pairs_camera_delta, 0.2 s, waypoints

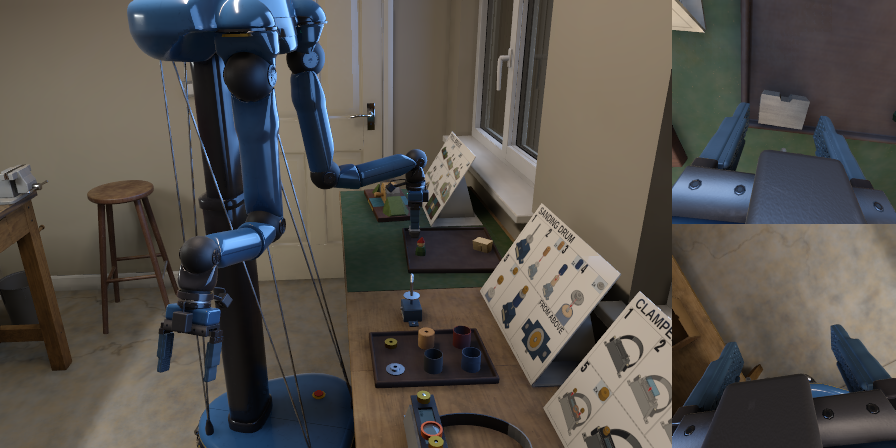R -289 282 1051, -11 99 -4, -95 -9 31, 94. L 277 -8 1916, 3 93 37, -11 37 -92, 69. Base. Camera 765, -3 -93 -37

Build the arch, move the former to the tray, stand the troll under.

R: position x=+0 y=+0 z=+0 | L: position x=+1 y=+17 z=+7 rotation rx=+0.0 ry=+0.1 rz=-0.2 | base forward=+0 left=+0 turn_left=+0.0
